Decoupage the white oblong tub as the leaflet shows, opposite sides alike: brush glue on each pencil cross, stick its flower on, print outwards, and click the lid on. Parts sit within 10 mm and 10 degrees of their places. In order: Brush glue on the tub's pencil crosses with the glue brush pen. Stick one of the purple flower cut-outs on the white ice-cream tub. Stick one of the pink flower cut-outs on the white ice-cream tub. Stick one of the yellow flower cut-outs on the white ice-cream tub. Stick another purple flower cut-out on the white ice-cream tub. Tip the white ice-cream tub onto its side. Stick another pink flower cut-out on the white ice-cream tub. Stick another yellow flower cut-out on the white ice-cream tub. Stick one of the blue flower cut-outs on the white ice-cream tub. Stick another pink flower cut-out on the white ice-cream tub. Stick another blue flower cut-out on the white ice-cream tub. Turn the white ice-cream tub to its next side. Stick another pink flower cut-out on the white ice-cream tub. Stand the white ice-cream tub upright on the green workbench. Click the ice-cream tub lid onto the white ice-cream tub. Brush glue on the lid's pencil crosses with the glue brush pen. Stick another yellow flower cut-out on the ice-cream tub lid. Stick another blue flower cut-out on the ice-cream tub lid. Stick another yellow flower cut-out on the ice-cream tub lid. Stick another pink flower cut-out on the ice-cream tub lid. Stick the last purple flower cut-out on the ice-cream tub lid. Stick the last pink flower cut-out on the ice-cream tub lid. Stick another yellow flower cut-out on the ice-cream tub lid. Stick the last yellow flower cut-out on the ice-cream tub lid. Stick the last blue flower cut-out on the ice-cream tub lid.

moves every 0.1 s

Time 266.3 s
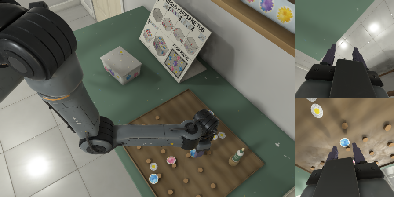C554 R550720347500600500519500402048e464654329 L386696471500600501457501410055e336650406

hold
hold
R498505512502499499500
R496510520503499499500
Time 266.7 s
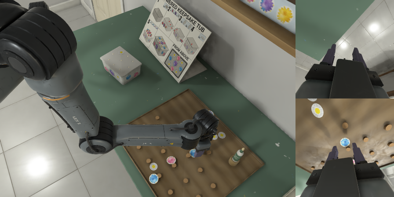C554 R550721349501600501520501402048e464654329 L386696471500600501457501410055e336650406

R499516505501500500500
R504518486498501501500
R504517484
R501515495
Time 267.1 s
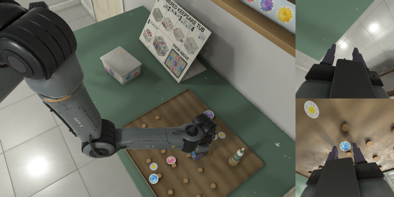C554 R550729347500600500519500402048e467653326 L386696471500600500457501410055e336650406

R500509501
hold
hold
R500502500500500500486
hold
